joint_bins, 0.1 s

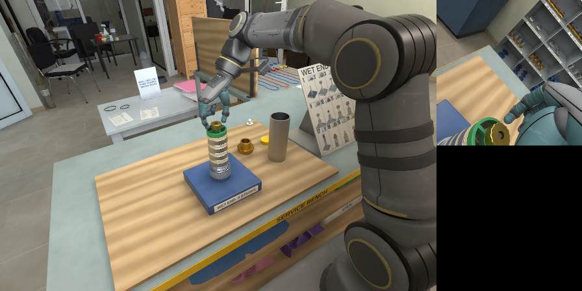R joints 8 16 4 80 35 88 -98, 461 68 1004, 0 -1 -100, -3 100 -1, 21, tips 12 16 104, 13 63 105, 5 37 62. Torso joints 429. Base. Camera 7 295 1273, 74 -37 -56, -49 -87 -7

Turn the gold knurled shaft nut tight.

125 142 133 107 118 148 108 69 128 128 128 128 128 128 128 128 128 128 128 128 128
